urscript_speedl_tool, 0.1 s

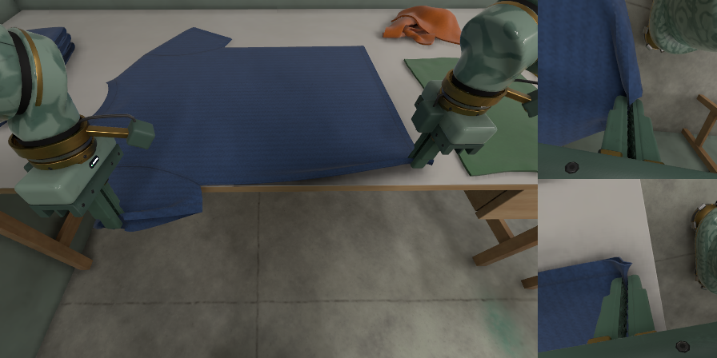R 264 332 282, 0 100 0, 1 0 -100, 4. L -228 326 164, 0 98 -18, 2 -18 -98, 3. Base. Head 0 54. Camera 1165, 0 81 58, 100 0 0

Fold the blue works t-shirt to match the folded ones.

speedl(in_tool([0.002, 0.120, 0.005, 0.00, 0.00, 0.00]), a=5) # right
rq_move(247) # right
speedl(in_tool([-0.001, 0.108, 0.020, -0.20, -0.02, 0.00]), a=5) # left
rq_move(252) # left
set_base([0.000, 0.000, 0.00])
set_head([0.00, 0.00])
